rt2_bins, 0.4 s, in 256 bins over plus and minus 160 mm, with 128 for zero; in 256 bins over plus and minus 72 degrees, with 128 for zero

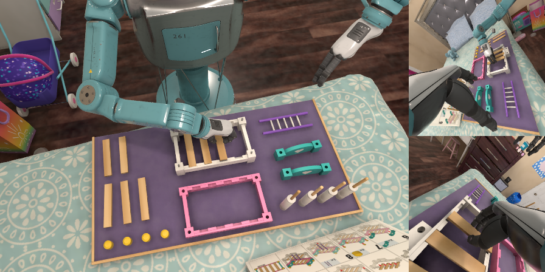R 538 25 75, 0 1 -100, 1 100 1, 20, tips 14 30 124, 23 64 125, 7 64 125. L 489 341 288, 0 0 -100, -54 84 0, 96, tips 15 12 123, 24 -105 124, 6 -106 125. Base. Camera 916 -65 876, -45 5 -89, 18 98 -3

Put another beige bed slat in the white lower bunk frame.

0 129 128 126 128 128 128 242 128 128 128 128 128 128 128 128 128 128 128 128 128 128 128 0 128 128 128 128 128 128 128 128 128 128 128 128
